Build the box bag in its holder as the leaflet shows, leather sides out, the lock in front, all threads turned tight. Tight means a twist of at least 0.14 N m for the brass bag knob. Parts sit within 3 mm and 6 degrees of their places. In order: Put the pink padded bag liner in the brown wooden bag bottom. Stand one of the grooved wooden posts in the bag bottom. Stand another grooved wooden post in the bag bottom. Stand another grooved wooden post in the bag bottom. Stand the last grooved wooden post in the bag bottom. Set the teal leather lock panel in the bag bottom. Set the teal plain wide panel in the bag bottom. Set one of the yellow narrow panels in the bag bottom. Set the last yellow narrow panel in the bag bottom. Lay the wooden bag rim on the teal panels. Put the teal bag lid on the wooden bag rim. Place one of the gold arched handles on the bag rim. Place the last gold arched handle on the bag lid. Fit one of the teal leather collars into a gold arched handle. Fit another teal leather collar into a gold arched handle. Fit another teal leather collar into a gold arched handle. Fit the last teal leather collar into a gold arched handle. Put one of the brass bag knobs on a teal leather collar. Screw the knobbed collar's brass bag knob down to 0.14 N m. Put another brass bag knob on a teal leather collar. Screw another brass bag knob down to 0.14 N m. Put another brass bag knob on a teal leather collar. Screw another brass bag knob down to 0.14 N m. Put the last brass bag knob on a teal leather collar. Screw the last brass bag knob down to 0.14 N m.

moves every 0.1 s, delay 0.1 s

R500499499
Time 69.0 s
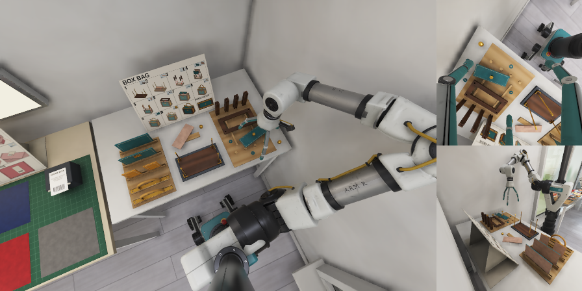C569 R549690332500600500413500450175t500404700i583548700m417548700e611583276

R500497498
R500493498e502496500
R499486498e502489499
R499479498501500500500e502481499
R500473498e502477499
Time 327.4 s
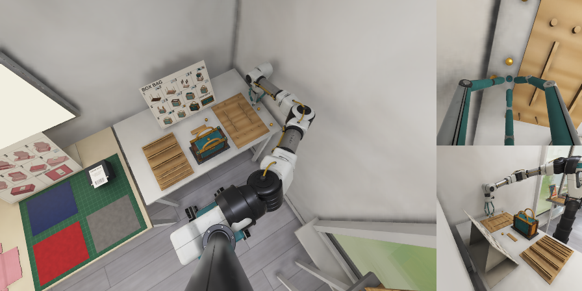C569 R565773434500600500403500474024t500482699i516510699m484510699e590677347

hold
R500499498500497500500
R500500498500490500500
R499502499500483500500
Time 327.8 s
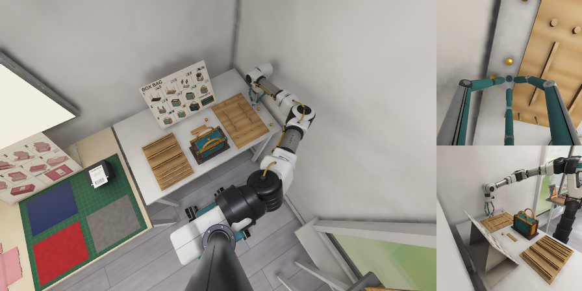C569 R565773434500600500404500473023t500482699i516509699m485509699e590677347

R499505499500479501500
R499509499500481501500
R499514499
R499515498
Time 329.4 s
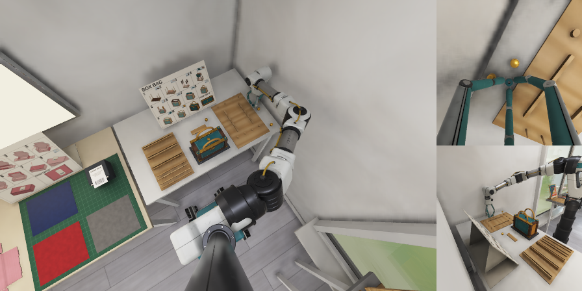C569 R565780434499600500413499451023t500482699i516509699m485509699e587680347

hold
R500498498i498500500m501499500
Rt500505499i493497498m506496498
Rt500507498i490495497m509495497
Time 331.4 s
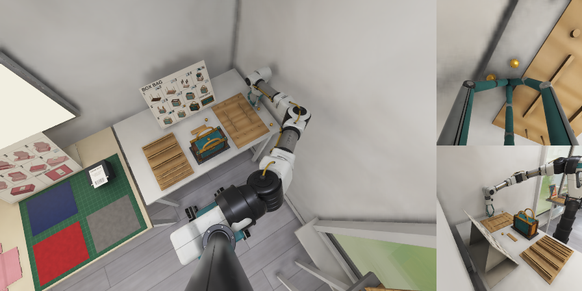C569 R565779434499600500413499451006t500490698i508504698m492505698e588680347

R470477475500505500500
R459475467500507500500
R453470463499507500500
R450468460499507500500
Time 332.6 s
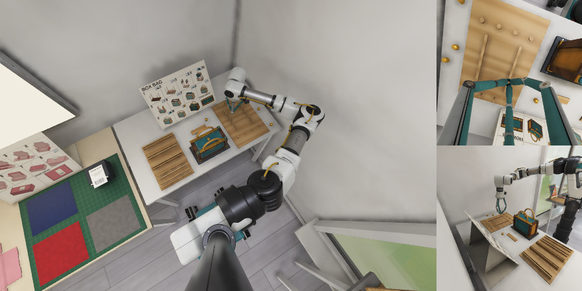C569 R524750403500600501405501469006t500490698i508504698m492505698e596672345

R450467461499507500500
R450467460499506500500
R450466461500506500500
R451466460500507500500e471497516
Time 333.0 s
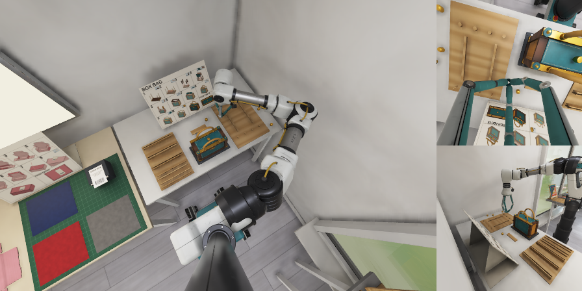C569 R507739390500600501403500477006t500490698i508504698m492505698e589673349

R450466460499507500500
R450467460499507500500
R449471459499506500500e460496517
R448477459500506500500e459489517
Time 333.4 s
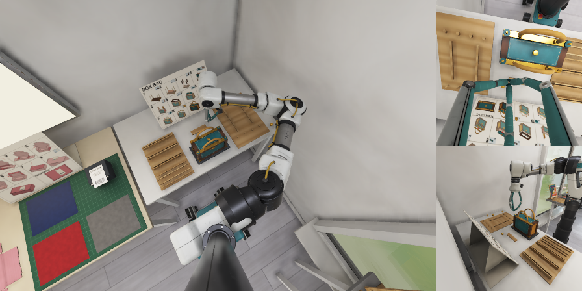C569 R491729378500600500401500485006t500490698i508504698m492505698e578672355

R448492459500507500500e458493515
R450509460500507500500e459503511
R456526465499507500500
R465536471499506500500
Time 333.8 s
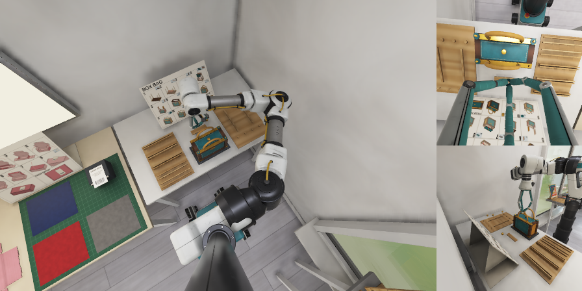C569 R474725365501600501400501493006t500490698i508504698m492505698e563670361

R474536478500505501500
R481531484500504501500
R488521489
hold
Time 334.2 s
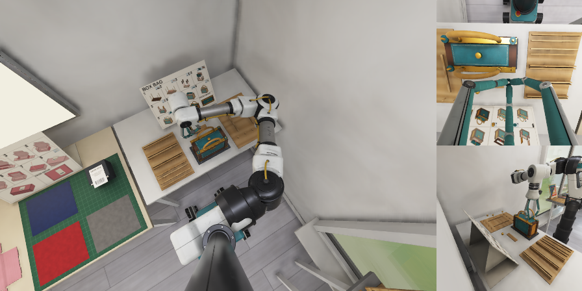C569 R465736357501600500400501499006t500490698i508504698m492505698e554677361

R498504497
hold
hold
hold
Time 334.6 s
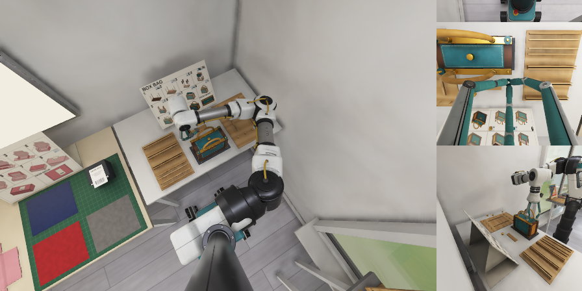C569 R463740356500600500400500500006t500490698i508504698m492505698e553679360

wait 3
R500499499
hold
hold
R499499499
hold
hold
R504499493
R508499487
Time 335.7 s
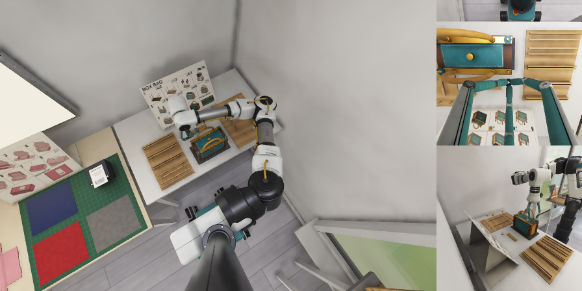C569 R463740356500600500400500500006t500490698i508504698m492505698e553679360

R509502485
R507504488
R503504492
hold
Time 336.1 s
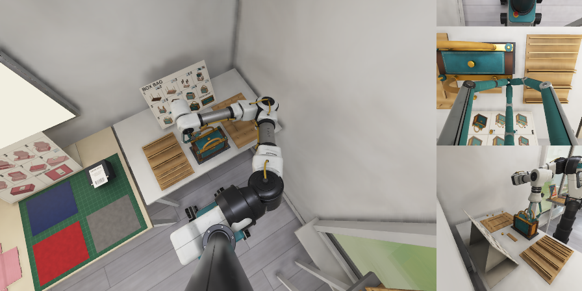C569 R465741352500600500400500500006t500490698i508504698m492505698e555680360

hold
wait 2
R500500499
hold
R501502499
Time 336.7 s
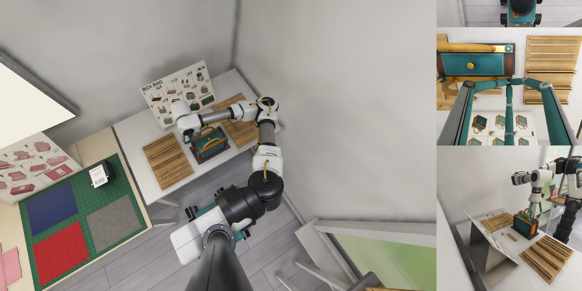C569 R466741351500600500400500500006t500490698i508504698m492505698e556680360

R501504499
R500505498
R500506498
R499506498
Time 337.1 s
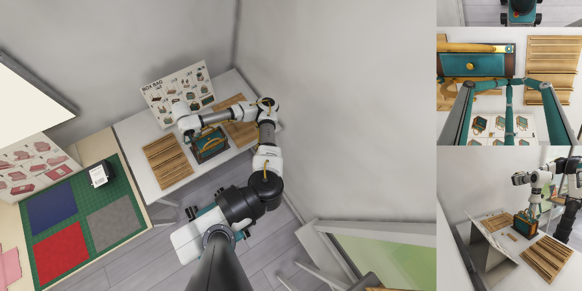C569 R466743351500600500400500500006t500490698i508504698m492505698e556681359

R500507498
R500505499
R500503499
hold
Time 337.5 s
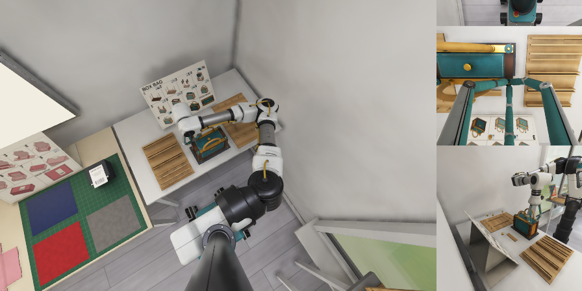C569 R466745351500600500400500500006t500490698i508504698m492505698e556682359

hold
hold
hold
Rt500501500i498499499m502499499
Rt500496501i503502501m496502501
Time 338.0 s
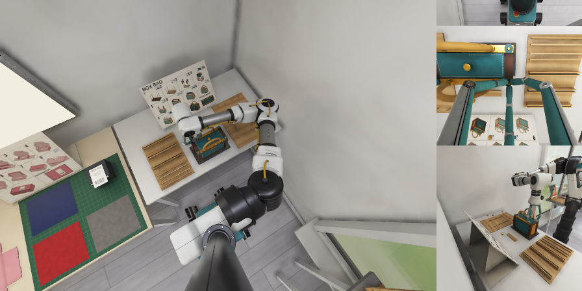C569 R466745352500600500400500500006t500490698i508504698m492505698e556682359

Rt500493501i507504501m493504501
Rt500493501i507505501m493504501
hold
hold
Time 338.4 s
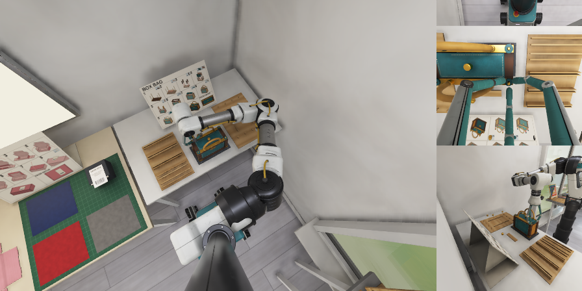C569 R466745352500600500400500500020t500483699i514508699m486508699e556682359

hold
R500485498t500496500i504502500m496502500
R501471499
R510457502501502500500t500497500
R521452506
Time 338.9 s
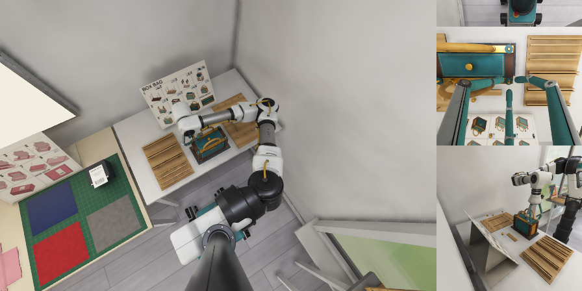C569 R466742351500600500400500500029t500479699i518511699m482510699e556681359

R535453511500503499500
R545458514500503500500
R554471517499504499500
R560483520500504500500e563480481
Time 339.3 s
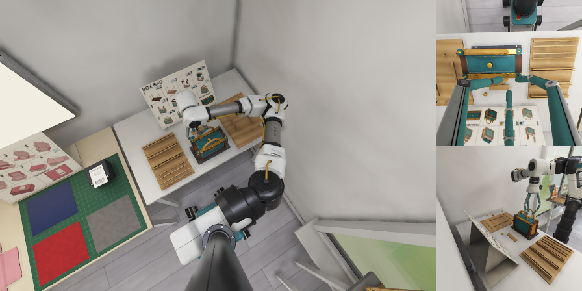C569 R476727355500600501400500503031t500478699i519511699m481511699e565673360

R562499520
R562512521500503500500
R561522519500503499500
R560525520500504499500
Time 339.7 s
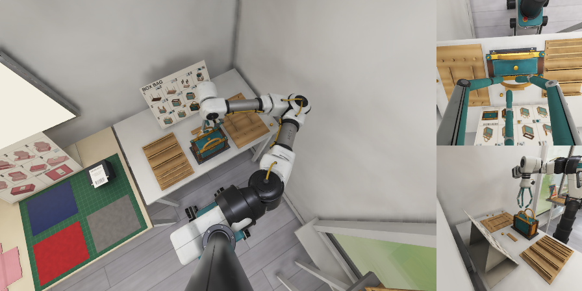C569 R496725362500600500400500506031t500478699i519511699m481511699e585668353

R559527519500504499500
R559527520
R560528519500503500500
R560527520500503500500
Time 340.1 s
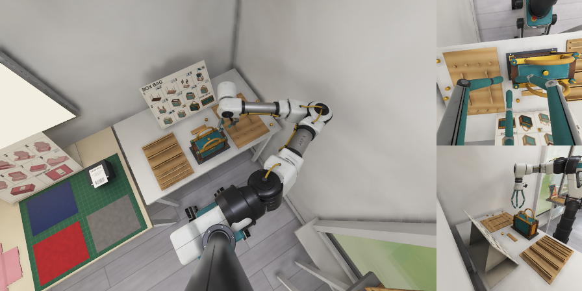C569 R515734369500600500401500511031t500478699i519511699m481511699e602665341

R560527519501504500500
R560527520501504499500
R559527520501504499500
R559527520501503500500
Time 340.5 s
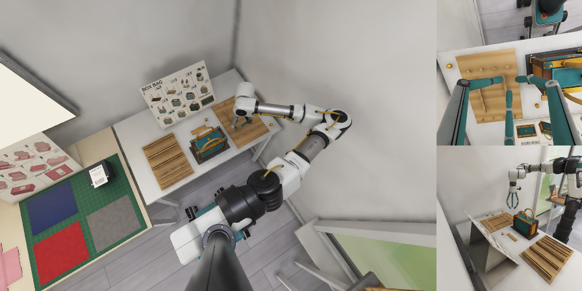C569 R535744376500600500401500515031t500478699i519511699m481511699e614660330

R559527520501503500500
R560527519501503500500
R560527519500503500500
R560527519500504500500
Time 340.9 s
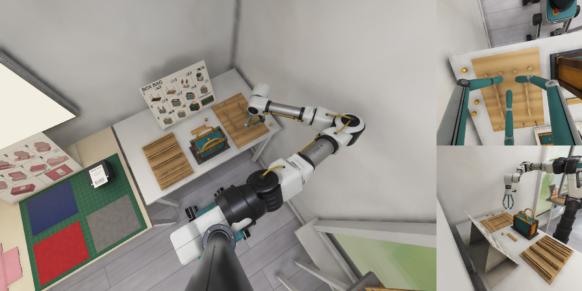C569 R555753383500600500402500518031t500478699i519511699m481511699e620655323

R560527520
R559526519501504499500
R555525518501503499500
R550522516501503499500
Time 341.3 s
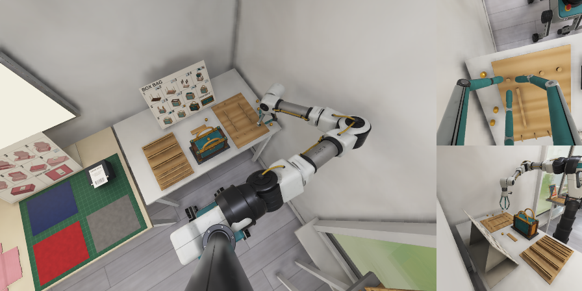C569 R575763390500600499402500522031t500478699i519511699m481511699e622653319

R540518513501502500500
R531513510501502500500
R519508505
hold
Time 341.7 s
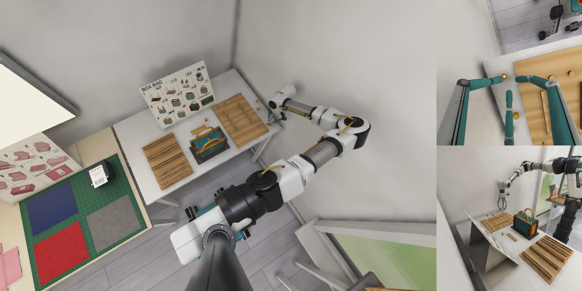C569 R590770395500600500403500525031t500478699i519511699m481511699e621654319

hold
R500498499
hold
hold
R500509498
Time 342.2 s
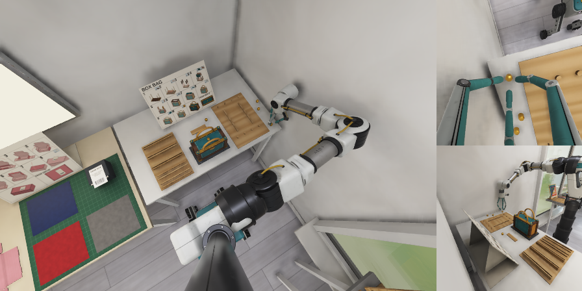C569 R592771396500600500403500526031t500478699i519511699m481511699e621654319

R500520498
R500526497
R499523498
R499514498
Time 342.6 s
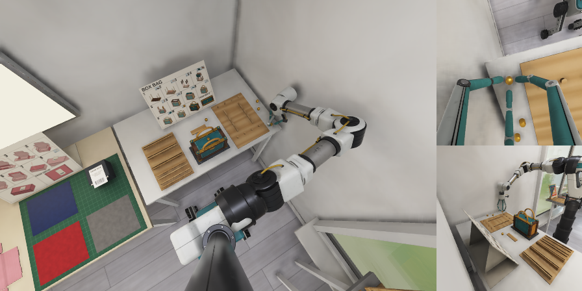C569 R592777395500600500403500526031t500478699i519511699m481511699e620656321

hold
hold
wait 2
Rt500505500i496497500m504498500
Rt500510500i491495500m509495500
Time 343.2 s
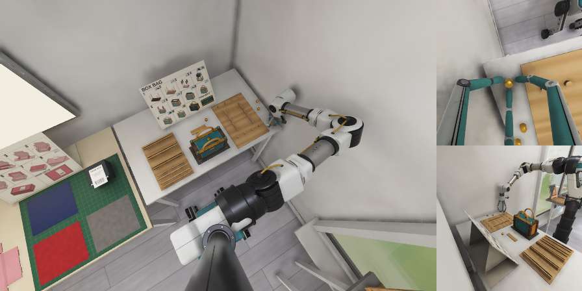C569 R592780395500600500403500526031t500478699i519511699m481511699e620657322

Rt500502499i497498499m503498499
Rt500506498i492495497m509495497
Rt500507498i491495497m509495497
hold
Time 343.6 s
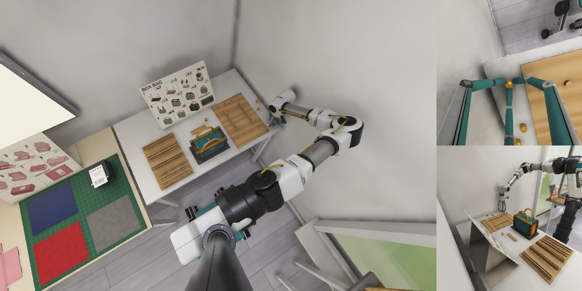C569 R592780395500600500403500526017t500484698i513507698m487507698e620657322

Ri491496498m509495498
Ri491495497m509495497
Rt500506498m510494496
hold
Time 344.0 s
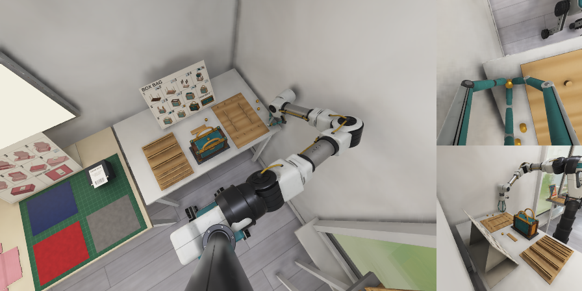C569 R592780395500600500403500526015t500486698i512507699m488507699e620657322

Ri490495496
Rt500507498
R500497499m511494496
R500489499i489495496
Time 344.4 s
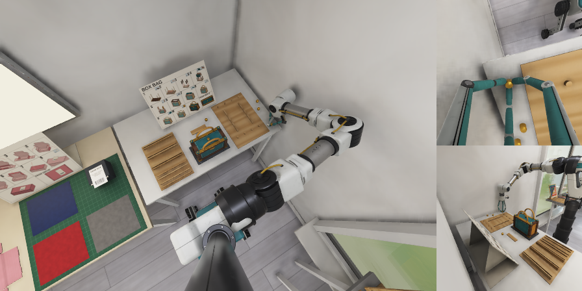C569 R592780395500600500403500526014t500486698i512506699m488507699e620657322

R497478498500498500500
R486465493500494500500t500508498
R473458487500489500500
R458460481500486500500i488494496m512493495
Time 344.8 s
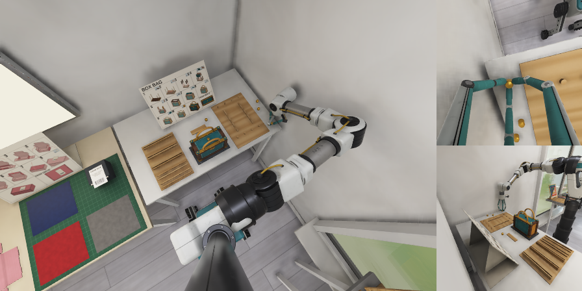C569 R591775395500600500403500524014t500486698i512507698m488507699e621655320

R447467476500484500500t500508497m513493495
R440473473499484500500
R437475473499483500500
R437475473500483500500
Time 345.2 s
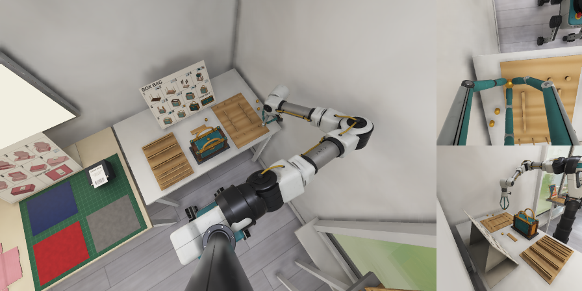C569 R576764388500600500400500507014t500487698i512507699m488507699e622652318

R437475473500483500500
R437475472500484500500
R437475472500484500500
R437475472499484500500
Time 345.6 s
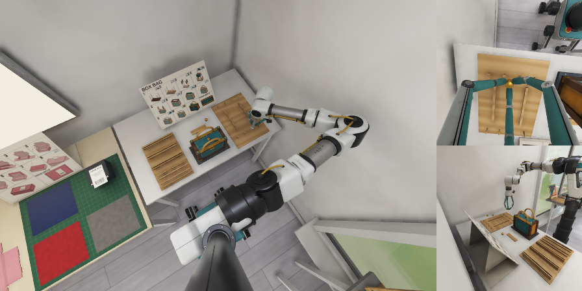C569 R555755380501600501401501487014t500487698i512507699m488507699e620655322

R437475473499483500500i487494495e481516523
R437475473499483500500e477515527
R438476473500484501500e474515529
R442479474500485500500
